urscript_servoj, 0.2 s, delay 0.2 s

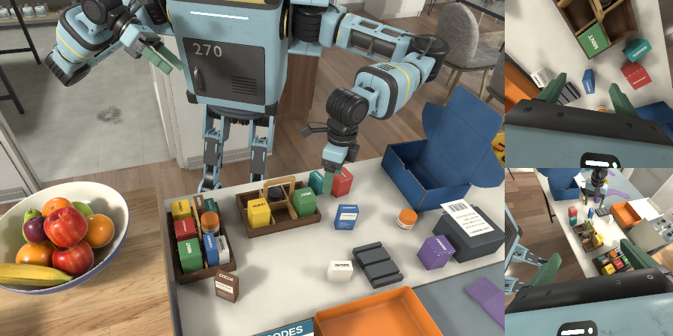R joints 72 35 -35 129 -86 78 -29, 351 -43 394, 8 81 -58, 91 18 38, 110. L joints 88 74 -83 115 -100 83 -63, 404 392 167, 8 3 -100, -97 24 -7, 80. Torso joints 501. Base. Camera 1069 342 786, -71 -18 -68, -25 97 1
servoj([1.2644, 0.6192, -0.6180, 2.2501, -1.5041, 1.3646, -0.5053]) # right
rq_move(0) # right
servoj([1.5416, 1.2956, -1.4518, 2.0100, -1.7476, 1.4563, -1.0909]) # left
rq_move(70) # left
set_torso([0.501])
set_base([0.000, 0.000, 0.0000])

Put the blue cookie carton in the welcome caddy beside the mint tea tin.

servoj([1.2602, 0.6201, -0.6193, 2.2489, -1.5048, 1.3631, -0.5080]) # right
servoj([1.5558, 1.3067, -1.4836, 1.9462, -1.7180, 1.4411, -1.4625]) # left
set_base([0.000, 0.000, 0.0001])
